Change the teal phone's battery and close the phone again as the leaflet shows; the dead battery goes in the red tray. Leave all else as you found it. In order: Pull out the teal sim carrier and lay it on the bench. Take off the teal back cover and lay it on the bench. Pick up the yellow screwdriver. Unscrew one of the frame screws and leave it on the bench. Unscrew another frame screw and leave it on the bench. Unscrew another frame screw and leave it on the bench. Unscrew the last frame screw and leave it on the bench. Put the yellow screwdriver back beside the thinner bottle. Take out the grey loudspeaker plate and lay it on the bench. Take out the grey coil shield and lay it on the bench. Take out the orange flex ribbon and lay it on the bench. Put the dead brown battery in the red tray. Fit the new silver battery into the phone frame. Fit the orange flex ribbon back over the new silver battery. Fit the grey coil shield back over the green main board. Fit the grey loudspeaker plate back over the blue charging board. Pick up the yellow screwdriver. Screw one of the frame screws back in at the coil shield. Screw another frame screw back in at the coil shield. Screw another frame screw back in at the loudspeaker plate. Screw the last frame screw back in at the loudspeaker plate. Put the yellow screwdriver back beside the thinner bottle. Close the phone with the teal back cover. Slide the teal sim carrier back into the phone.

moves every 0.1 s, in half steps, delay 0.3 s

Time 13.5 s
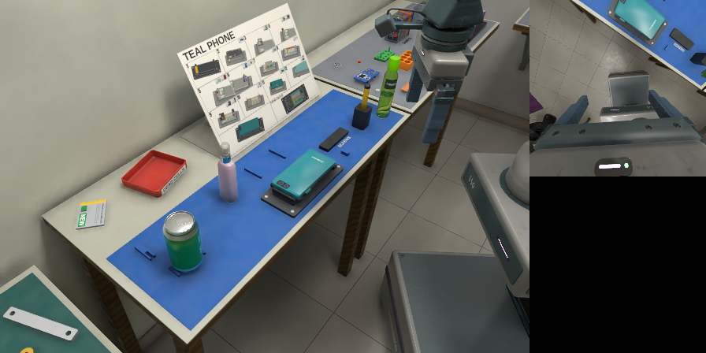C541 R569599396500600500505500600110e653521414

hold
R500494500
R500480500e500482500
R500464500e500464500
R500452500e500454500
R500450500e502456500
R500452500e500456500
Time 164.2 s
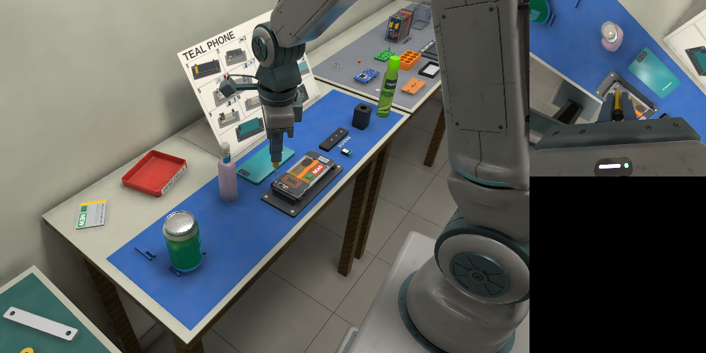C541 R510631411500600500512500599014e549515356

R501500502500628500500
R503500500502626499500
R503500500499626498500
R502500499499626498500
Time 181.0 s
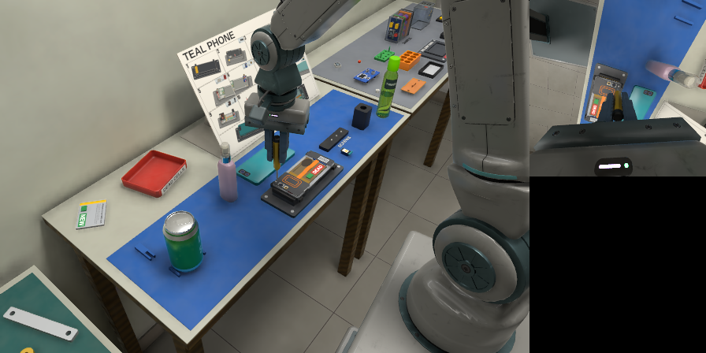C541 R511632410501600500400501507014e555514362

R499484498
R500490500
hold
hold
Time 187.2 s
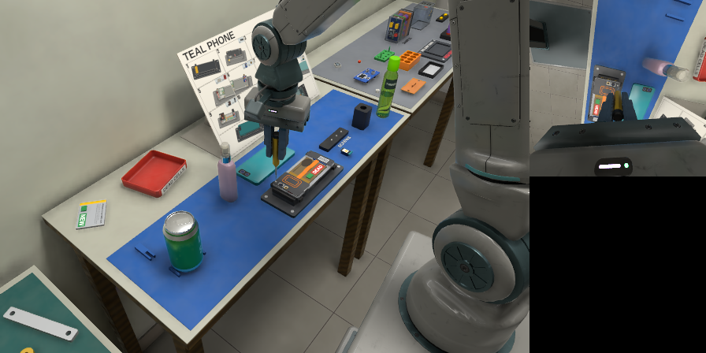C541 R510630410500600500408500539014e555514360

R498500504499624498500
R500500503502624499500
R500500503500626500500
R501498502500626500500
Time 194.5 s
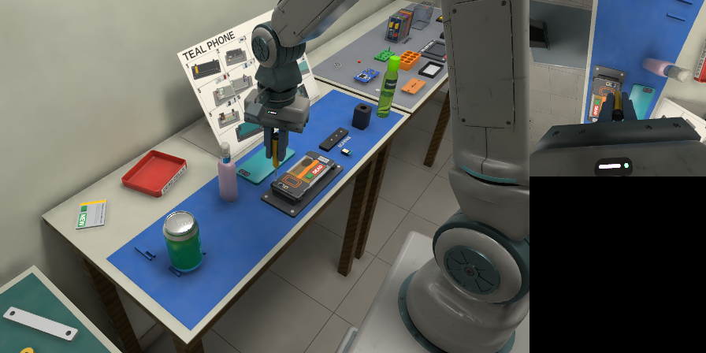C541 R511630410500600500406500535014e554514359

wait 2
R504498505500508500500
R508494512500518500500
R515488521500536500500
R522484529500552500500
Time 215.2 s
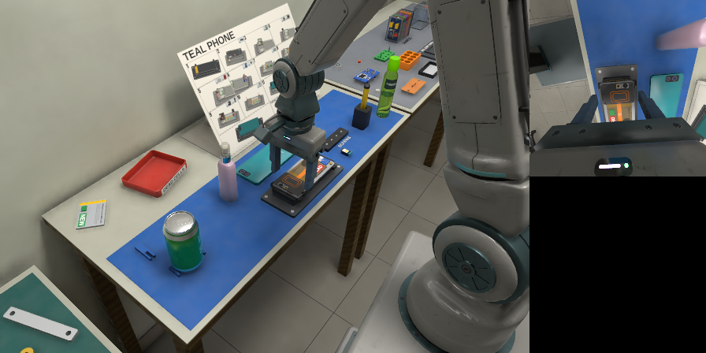C541 R519645409500600500422500562073e552516365

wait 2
R500508500
R500518500
R500522500
R500518500
hold
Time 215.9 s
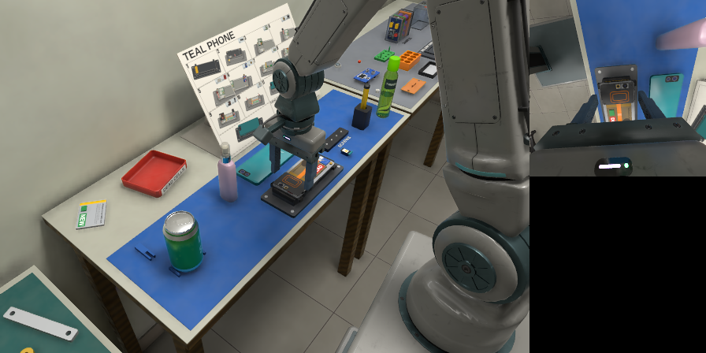C541 R519646409500600500422500562073e551517366

hold
hold
R500500500500500500460
R500500500500500500460
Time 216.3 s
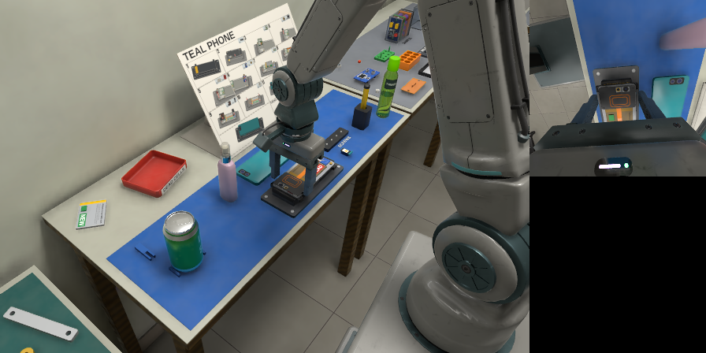C541 R519649409500600500422500562073e550518368

R500500500500500500460
R500500500500500500490
R500498500500500500490
R500494500500500500490
R500488500
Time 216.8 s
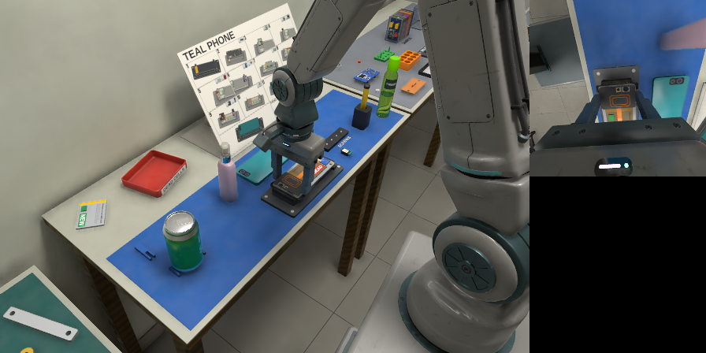C541 R519648409500600500422500562064e550518368

R500482500
R500482500
R500484500
R500488500
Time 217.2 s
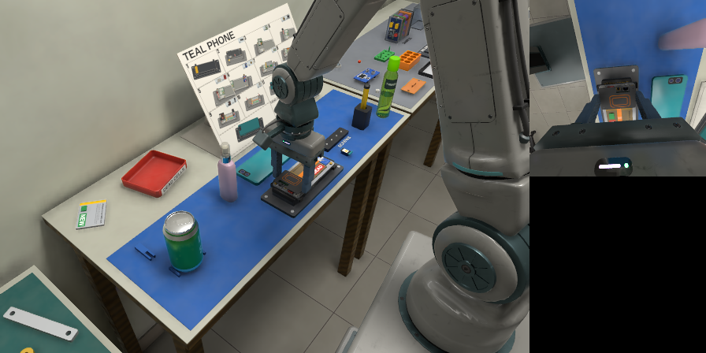C541 R519646409500600500422500562064e551517366

hold
hold
hold
R495498491
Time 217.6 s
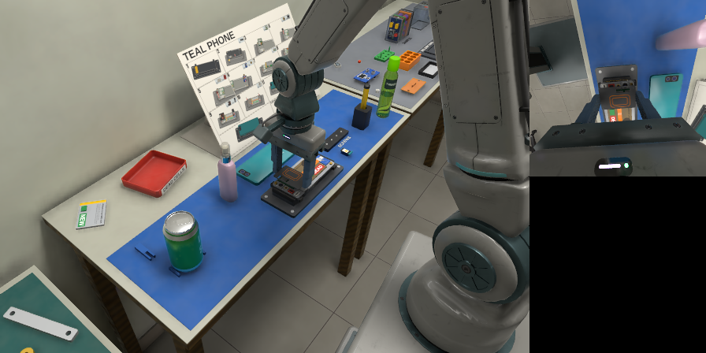C541 R519644409500600500422500562064e552516365

R486496478
R469494455
R456496440
R450510432
R453528433
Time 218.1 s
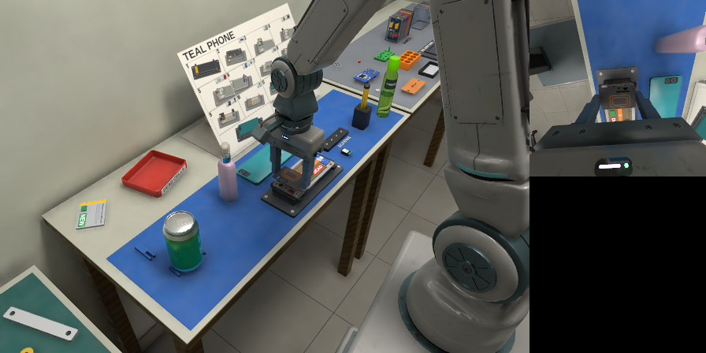C541 R517643406500600500422500562064e551515363

R462546443
R471554459
R482550476500502500500
R491538487
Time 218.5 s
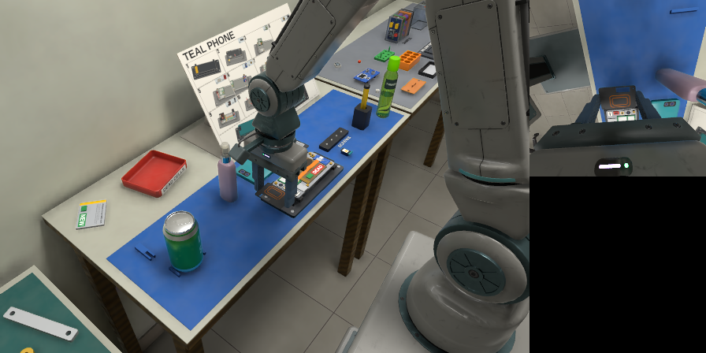C541 R507647393500600500422500562064e545517360

R498524494
R500516500
hold
R500504500500500500510
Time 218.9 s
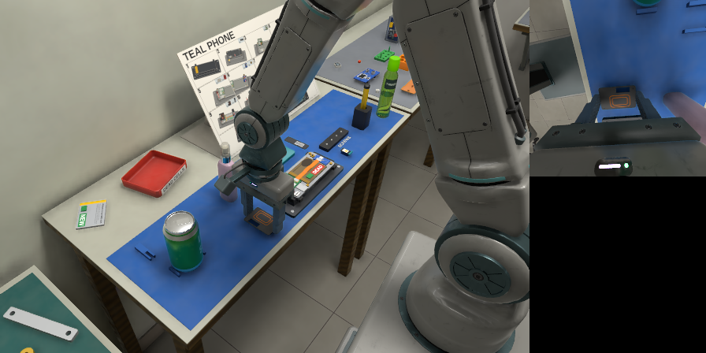C541 R504656388500600500422500563064e538520363

R500504500500500500509
hold
hold
hold
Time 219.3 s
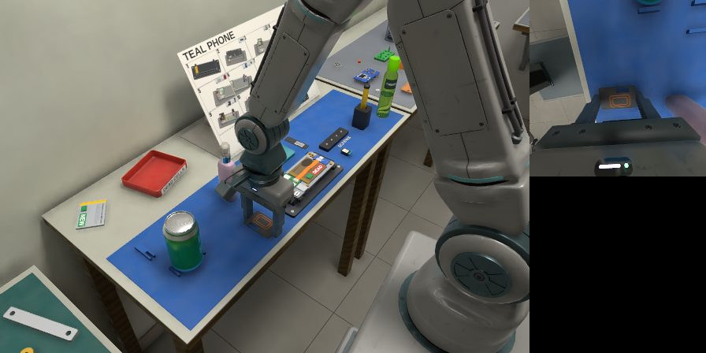C541 R504657388500600501422499563073e538521363

hold
R503494503
R507482508
R515462521
R526446536500500500460
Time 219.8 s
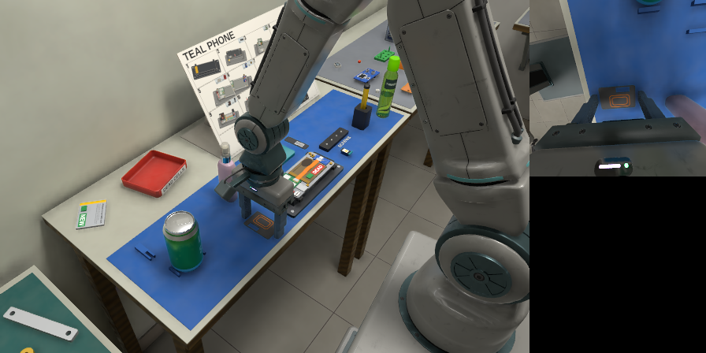C541 R504656388500600500422500563073e538520363

R538438554500500500460
R547442565500500500460
R557460575500500500485
R559480581e523500517
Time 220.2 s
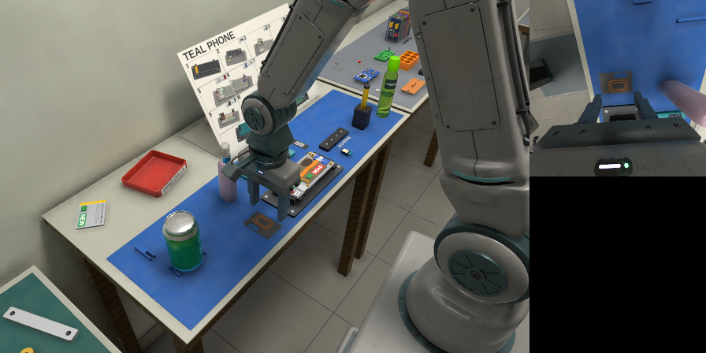C541 R509647395500600500422500563032e547516361

R559498581
R554506575
R548510562
R537510550
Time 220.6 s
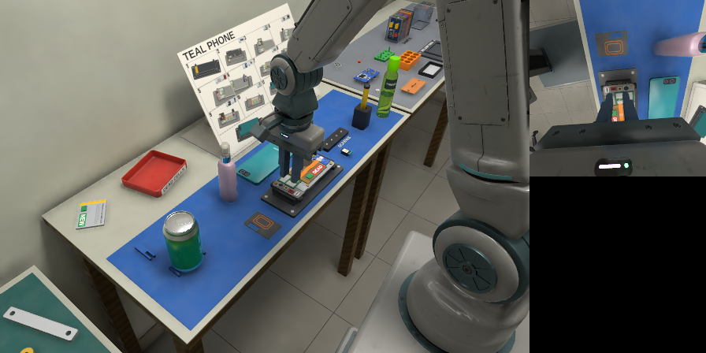C541 R521641411500600500422500563017e553515364

R522510531500498500500
R511512516
hold
hold
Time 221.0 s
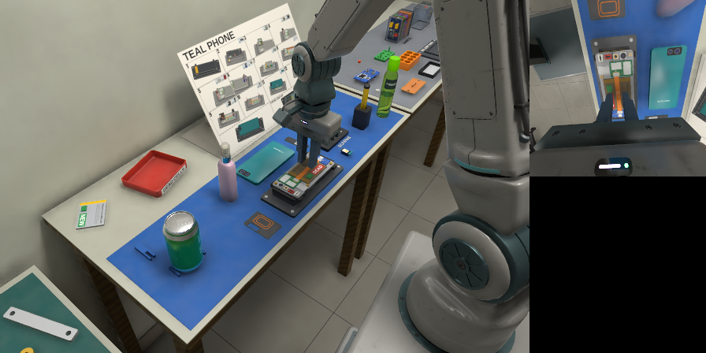C541 R529643421500600500422500562017e555518370

hold
hold
hold
hold
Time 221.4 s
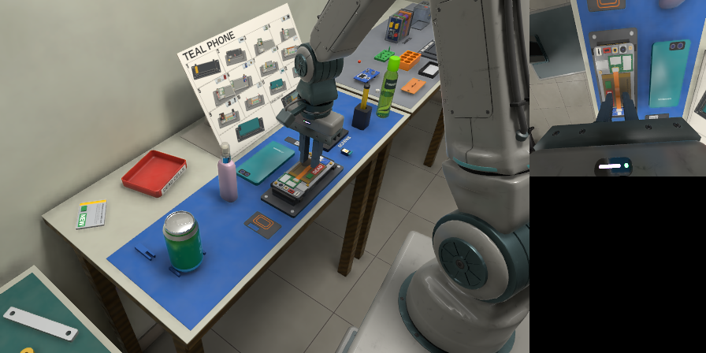C541 R529644422500600500422500562017e555518371

hold
R500510500
R500518500
R500520500
R500516500
R502510499
hold
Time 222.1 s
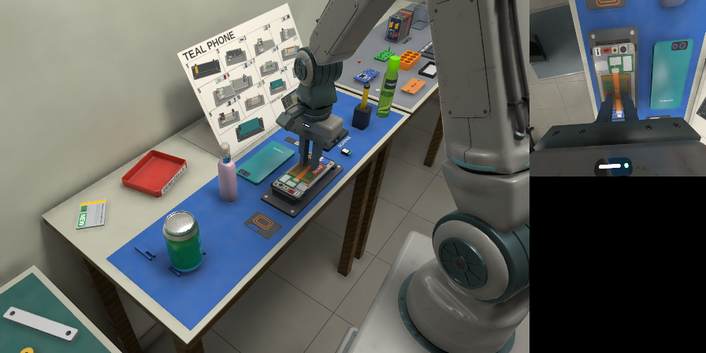C541 R529647422500600500422500562017e554519373

hold
R500500500500500500483
hold
hold
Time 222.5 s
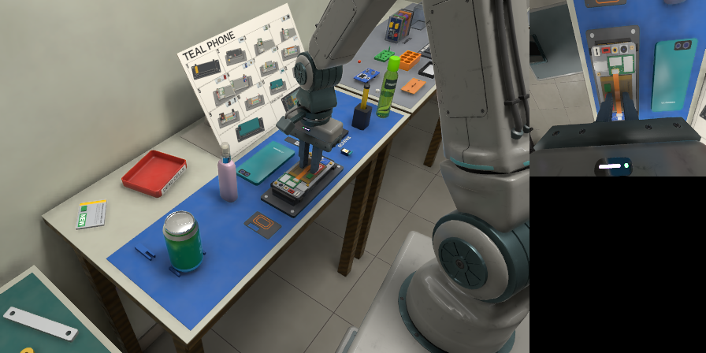C541 R529648422500600500422500562017e553520374

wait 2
R500496500
R500490500
R500484500
R500482500
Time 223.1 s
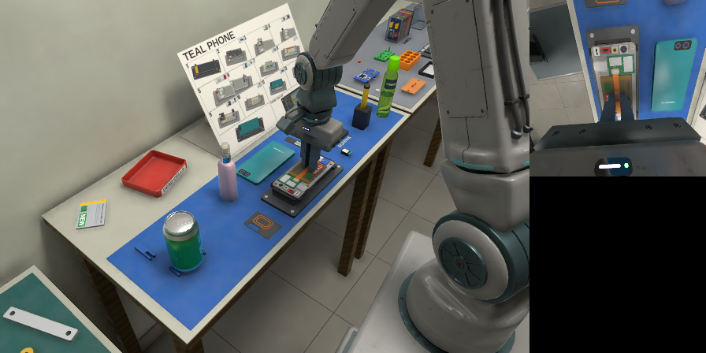C541 R529648422500600500422500562008e554520374

R500482500
R500486500
R500492500
hold
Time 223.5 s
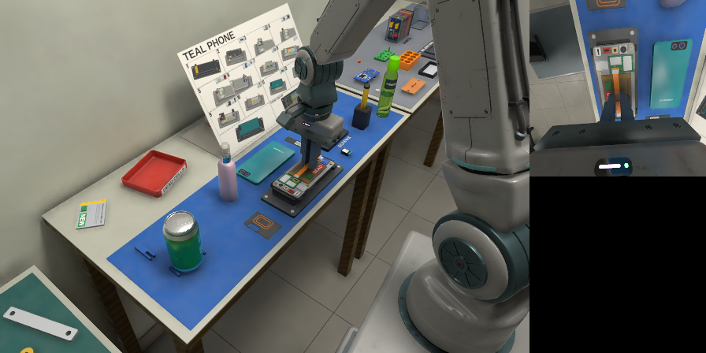C541 R529645422500600500422500562008e555518371

hold
hold
R502498511
R505496525
R512492548
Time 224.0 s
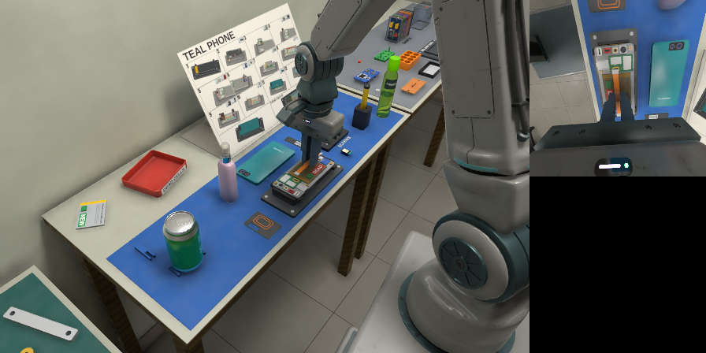C541 R529644422500600500422500562008e555518371

R516490568
R519490589
R521494601
R523502604
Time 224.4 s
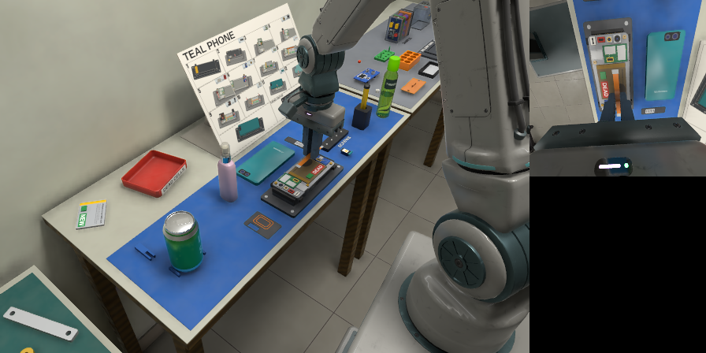C541 R531642431500600500422500562008e556520375

R525514603
R521532595
R519546587
R514552569
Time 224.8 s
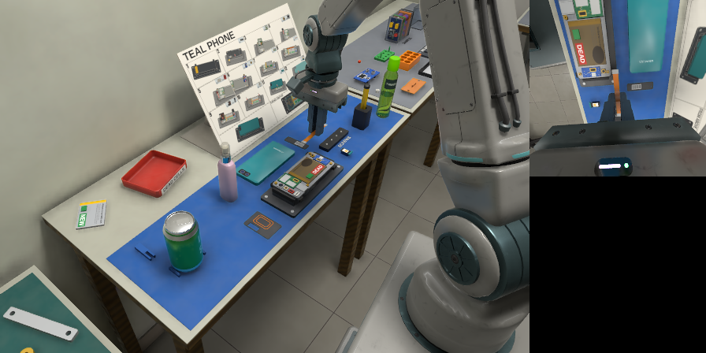C541 R537643454500600500422500562008e556527387

R510548555
R506538534
R503528519
R502520506e491512508
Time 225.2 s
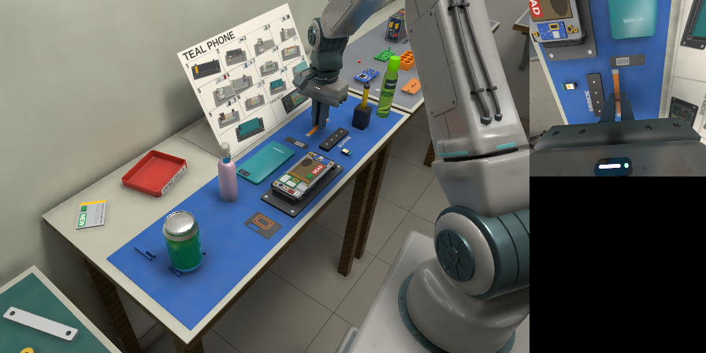C541 R539652466500600500422500562008e556538400

R501514502
hold
R500504500500500500510
R500504500500500500509
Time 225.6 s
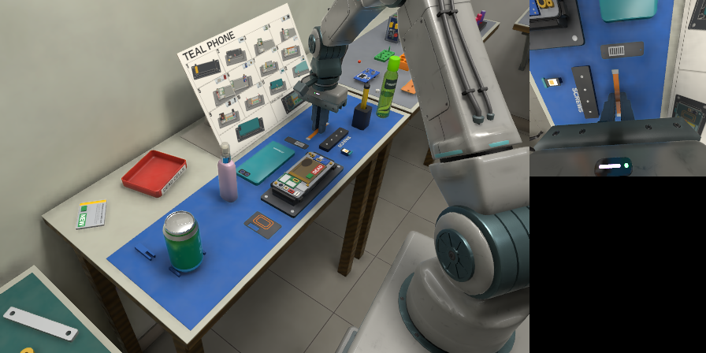C541 R540657469500600500422500562008e555541403

hold
hold
hold
hold
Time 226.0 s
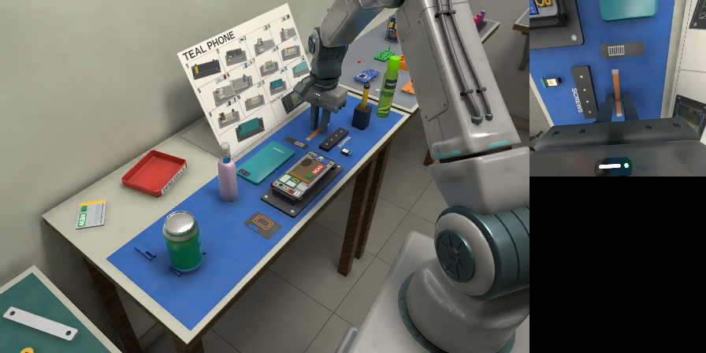C541 R540657469500600501422500562018e555541403

R499494496
R497482490
R494464471
R491450450
R487442429
R484442416500500500503
R480456406
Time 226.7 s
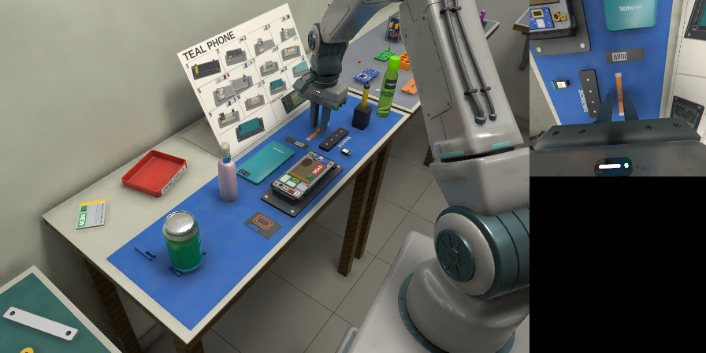C541 R539651464500600501422500562017e555536397

R481472401
R480488396
R481498395
R481506398
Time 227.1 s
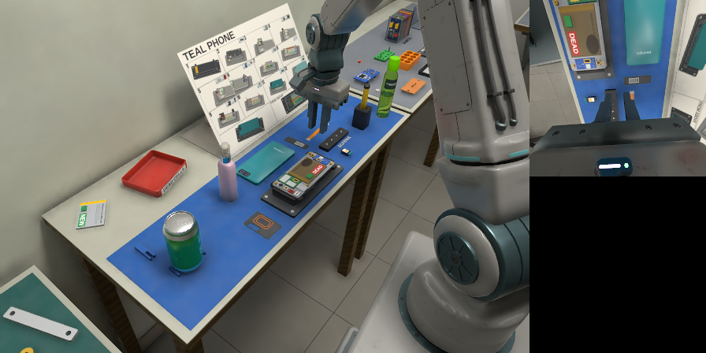C541 R535642445500600501422499562020e556524383

R483510406
R485510424
R488508439
R493510461
